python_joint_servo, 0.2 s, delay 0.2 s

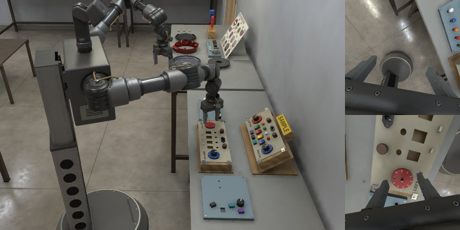R joints 92 -1 -115 51 -72 17 46, 637 -85 92, 1 0 -100, -99 -14 -1, 62. L joints 129 36 -127 115 -66 23 12, 481 284 268, 0 0 -100, 47 -88 0, 110. Torso joints 747. Camera 0 -1415 1069, 25 80 -54, 95 -30 0
right.servo_j([1.611, -0.024, -2.001, 0.889, -1.250, 0.293, 0.808])
right.gripper.move(0.062)
left.servo_j([2.259, 0.622, -2.215, 2.011, -1.155, 0.404, 0.213])
left.gripper.move(0.110)
torso.move(0.747)

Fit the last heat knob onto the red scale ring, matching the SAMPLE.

right.servo_j([1.665, 0.239, -2.032, 1.197, -1.187, 0.235, 0.483])
right.gripper.move(0.041)
left.servo_j([2.259, 0.623, -2.215, 2.013, -1.155, 0.404, 0.214])
